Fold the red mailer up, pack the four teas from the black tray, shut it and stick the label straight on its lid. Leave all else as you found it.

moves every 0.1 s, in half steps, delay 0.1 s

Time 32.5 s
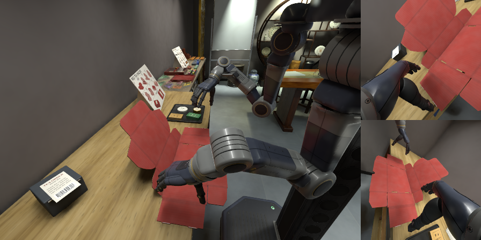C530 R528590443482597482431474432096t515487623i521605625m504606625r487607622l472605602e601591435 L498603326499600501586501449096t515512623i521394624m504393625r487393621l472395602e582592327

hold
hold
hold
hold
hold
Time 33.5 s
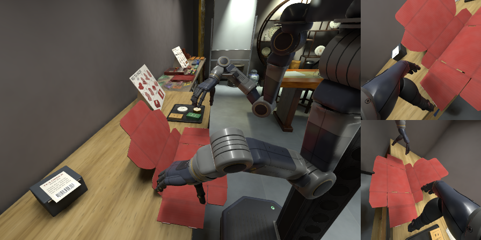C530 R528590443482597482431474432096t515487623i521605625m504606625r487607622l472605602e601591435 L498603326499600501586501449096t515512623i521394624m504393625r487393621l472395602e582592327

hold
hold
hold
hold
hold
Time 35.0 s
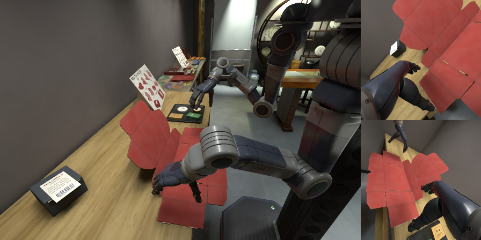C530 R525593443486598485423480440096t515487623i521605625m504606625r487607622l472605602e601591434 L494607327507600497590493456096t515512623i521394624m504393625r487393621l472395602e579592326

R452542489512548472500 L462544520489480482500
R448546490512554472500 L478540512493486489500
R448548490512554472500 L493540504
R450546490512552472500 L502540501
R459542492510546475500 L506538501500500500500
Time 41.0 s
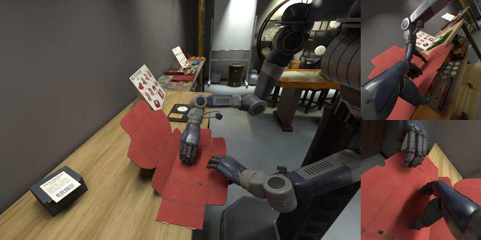C530 R508627390489599501479499402092t515493623i521600625m503600625r487600622l473599605e588589436 L534623361472586543547552428062t516493625i521416626m504416626r488416621l472415609e630575327

Rt500505502m501500501 L464450505487484491500t500471496i500513499m500506499e499500506
L458458506487478491500t501463492i500516498m500508498e494504508
Ri501501501 L470474503490482494500t501475494i500509499m500505499e495504489
Rt500506501 Lt498512502i500492501m500499501r500501500l500501500e501502469
Lt497523503e500500459
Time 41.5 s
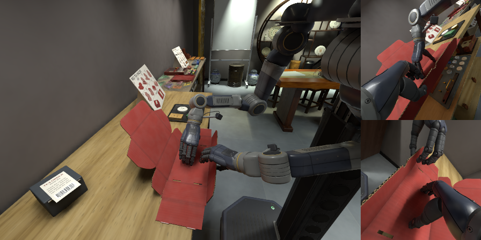C530 R508627390489599501479499402092t515493624i521600626m504600625r487600622l473599605e588589436 L527614361473591531560541431023t517466621i521432624m504424624r488420621l472418609e630575327

Ri500499500 Lt497524502e498498457
Rt500511502i500496500m500498500 Lt497513500e496498458
Rt500516503i499493501m500496501 L484498500498490499500t499495500i500502500r500507500l500506500e494500475
Rt500515502m500496500 L462494503494472493500t500477498i500508499m500504499
Rt500513502i500494501 L446494505494456491500t501462493i500515497m500507498r500505500
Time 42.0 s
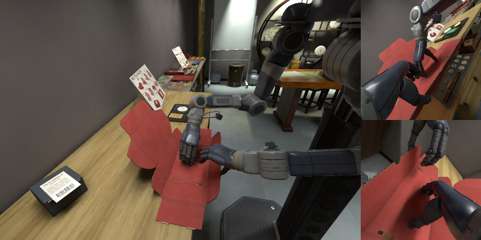C530 R508627390489599501479499402092t515493624i521600626m503600625r487600622l473599605e588589436 L525613361472592528564540434054t516491625i521423625m504422625r488425622l472423609e629575317

Rt500512502m501497500 L439498505494446491500t502457487i500518496m500510498
Rt500511502i501495501 L442504506494448493500t503468490i500510498m500506499
R502524501501498498500t500509502i501496501m501499501 L448506505494456493500t498516503i500489503m500497502r500498500l500498500
Rt500507501 L458510504496466493500t496529507i500485503e475512549
Rt500506501i501497501 L469514501497476495500t496533506i500489502e474514521
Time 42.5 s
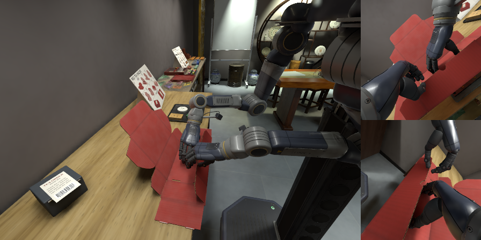C530 R508627390488599501479499402091t515494624i520600625m504599625r487600622l473599605e587589436 L511614361471595511589530467023t517468622i521432625m504428625r488426622l472424609e625578333

L480514501499486496500t498519501e483512504
Rt500505501 L489508498500494498500e490506502
Ri500498500m500500501 L503500497500500498500t500508499i500493500m500493500r500493500l501494500e505498497
L519490495500506500500t500504499
Rt500504501 L533486490500512500500t500506499i500490500m500489500r500490500l500490500
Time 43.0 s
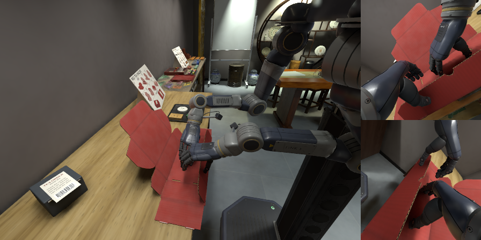C530 R508627389488599501479499402091t515493624i520600625m504599625r487600622l473599605e588589436 L509615361474596507593527474062t514499624i521422625m504422625r488422622l473419609e621580335

L539488484500514500500t500501500m500493500r500493500
L539498476500514500500t500502500i500493500m500493500r500493500l500494499
Rt500503500i501499500m500501500 L538510464500516500500t500499500
L530516454500514498500i500495500m500494500r500494500l500495498
L515512451500512498500t500497501
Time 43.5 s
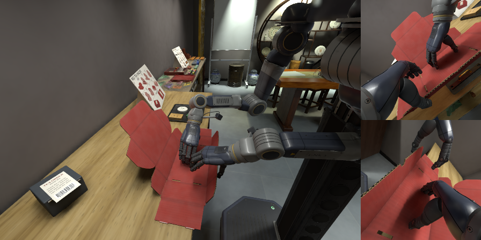C530 R508627389488599501479499402092t515492624i520600625m504598625r487600622l473599605e588589436 L520614354475596511588528462076t515502624i521411626m504411625r488411622l472409609e630575327

Rt500503501 L499504445497508495500t500497501
L486492433494504491500i500499500
L478482425495502489500
L475478422495500487500
L477480430493500487500
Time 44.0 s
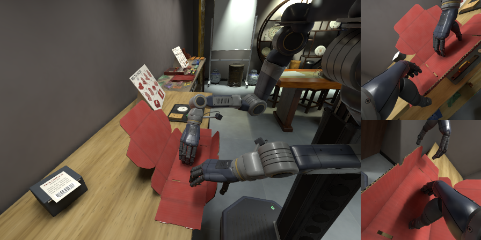C530 R508627389488599501479499402092t515492624i520600625m504598625r487600622l473599605e587589436 L518612334483598509588519457077t514499625i521408626m504407625r488407622l473408608e623580321

L483484447496500491500
L490492467497500495500
L497498486
hold
hold
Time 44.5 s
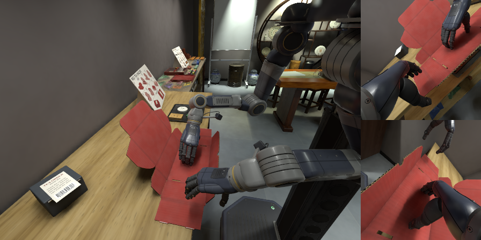C530 R508627389489599501479499402092t515492624i520600625m504598625r487600622l473599605e588589436 L516610326487599506589514456076t514499625i521408626m504407625r488407622l473408608e616584323

L498500500
L486502501500498498500t501498500m500501500r500501500l500499500
L466502502501498494500t501493501i500503501m500502500
L439502505502498489500t500498500i500501500m500501500
L413504505500496484500t500493500i500504500m500502500
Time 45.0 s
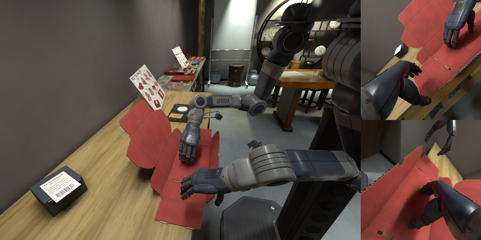C530 R508627389488599501479499402092t515492624i520600625m504598625r487600622l473599605e587589436 L511610326490599506590512457071t515495625i521409626m504409625r488408622l473407608e611586323

L392504506502494481500t500501500i500498500m500501500
L379504509501494479500t500504500i500498500m500499500
L388512513499492480500
L412528519499488486500t500503499
L442542523498486492500
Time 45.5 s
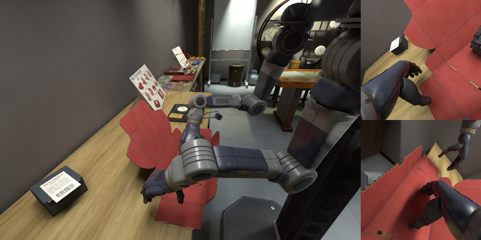C530 R508627389489599501479499402092t516492624i521600625m504598625r487600622l473599605e588589436 L483613329508599507593495463074t515497625i521409626m504408625r488408622l473407608e572591330

L464548523499486496500
L482538529500490498500
L497522538498496499500
L507508544498502500500t500502501i500498500m500498500r500498500l500498499
L510502541500504500500t500502501
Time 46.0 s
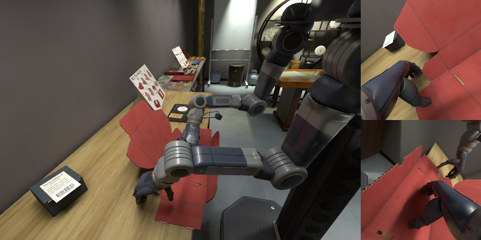C530 R508627389489599501479499402092t516492624i521600625m504598625r487600622l473599605e587589436 L477622337512599507595490471075t515498624i521408626m504408625r488408622l473407608e567590332

L517502527500506500500t500502500r500498500
L531502509499506502500
L544504495497506503500
L551506490497506503500
L554504493497506505500t500503500i501497500m500496500r500497500l500498499
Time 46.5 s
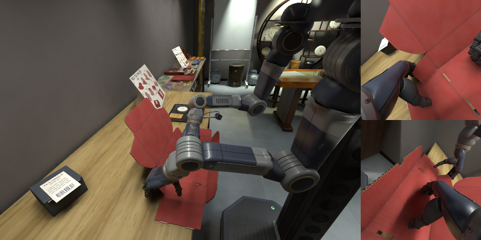C530 R508627389489599501479499402092t516492624i521600625m504598625r487600622l473599605e587589436 L484622341511599505594491466080t515501624i521405626m504406625r488406622l472405607e574591330

L554496503496506507500
L551490516494502510500i501496500r500497500l500498499
L544488528495494512500t500501500l500498499
L536490537497486511500
L527492543498482509500i500501500l500499500
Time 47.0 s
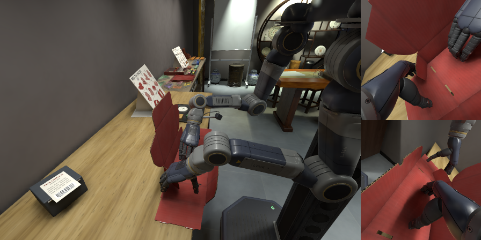C530 R508627389489599501479499402092t516492624i521600625m504598625r487600622l473599605e587589436 L497620344502600500594498467088t515504624i521400625m504403625r487402622l472402605e591591324

L520496547500482508500t500501500m500499500r500499500l500499500
L514500548502482508500i500500499
L509502543501486506500
L505504538501492504500i501500500
L502506533500494502500
